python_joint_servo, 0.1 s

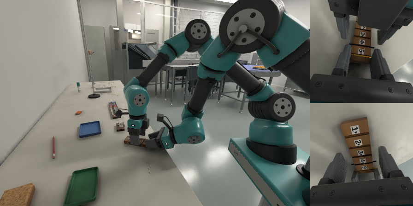R joints -2 44 95 151 -46 40, 619 -150 33, 0 -1 -100, -28 -96 1, 63. L joints -41 58 116 37 -56 154, 565 -134 25, 87 -26 -42, -28 -96 0, 39. Camera 556 390 396, -1 -94 -35, -100 1 1
right.servo_j([-0.029, 0.759, 1.661, 2.630, -0.798, 0.690])
right.gripper.move(0.063)
left.servo_j([-0.720, 1.007, 2.022, 0.649, -0.980, 2.684])
left.gripper.move(0.039)

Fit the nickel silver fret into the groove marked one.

right.servo_j([-0.014, 0.796, 1.548, 2.661, -0.861, 0.628])
left.gripper.move(0.030)
